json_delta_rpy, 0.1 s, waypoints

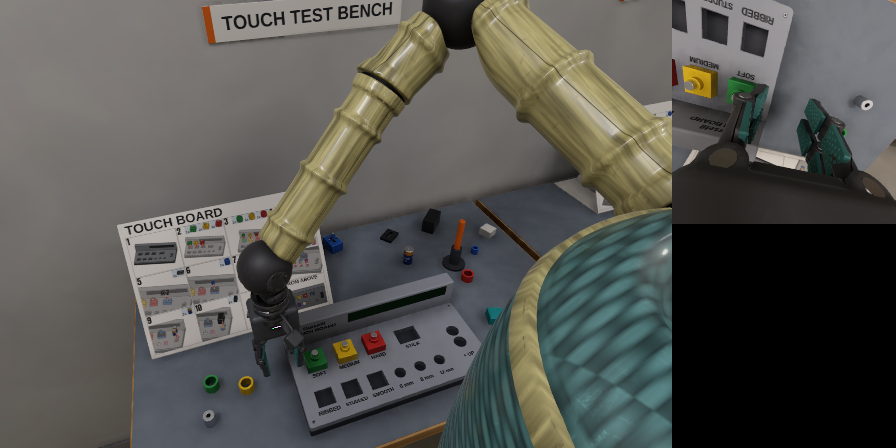R 535 135 108, 0 -1 -100, 17 99 -1, 50. Base. Camera 48 269 799, 70 -37 -61, -48 -88 -1

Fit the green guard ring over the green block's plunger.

{"arm": {"position": {"x": 20.6, "y": 49.1, "z": -8.2}, "rotation": {"roll": 0.4, "pitch": -0.3, "yaw": 0.5}}}
